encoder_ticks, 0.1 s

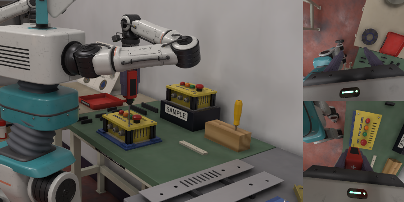R joints 110 68 -82 140 -65 101 6, 269 -245 226, 0 0 -100, 93 -36 0, 42. L joints 110 71 -76 125 115 -112 -28, 316 299 279, 0 0 -100, 100 4 0, 84. Torso joints 398. Base. Camera -908 -1059 598, 82 50 -27, 53 -85 3
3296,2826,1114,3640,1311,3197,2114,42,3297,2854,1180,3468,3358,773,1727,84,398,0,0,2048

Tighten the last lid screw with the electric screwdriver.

3284,2829,1108,3644,1296,3191,2112,32,3296,2851,1179,3467,3357,774,1728,84,398,0,0,2048
